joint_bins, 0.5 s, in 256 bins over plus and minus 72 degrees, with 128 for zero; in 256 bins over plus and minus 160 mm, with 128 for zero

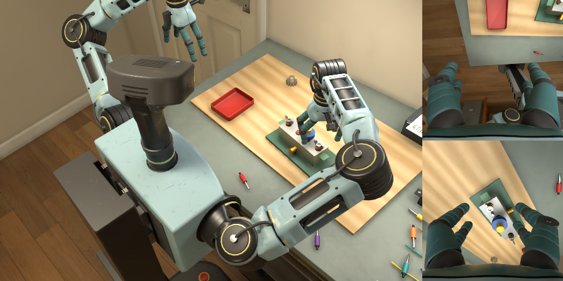R joints 114 22 -107 83 -67 86 94, 505 -74 156, 0 0 -100, -80 60 0, 75, tips 19 -46 131, 19 46 131, -19 46 131, -19 -46 131. L joints 164 63 -125 104 -53 115 -51, 350 321 346, 0 0 -100, 0 -100 0, 112, tips 19 66 131, 19 -66 131, -19 -66 131, -19 66 131. Torso joints 660. Base. Camera -168 -531 1033, 37 56 -75, 77 -63 -9

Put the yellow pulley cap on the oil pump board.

124 114 133 112 127 131 97 77 128 145 128 128 112 128 128 112 128 128 144 128 107 120 135 130 123 112 166 170 128 111 128 128 144 128 128 144 128 128 112 128 128 128 128 128
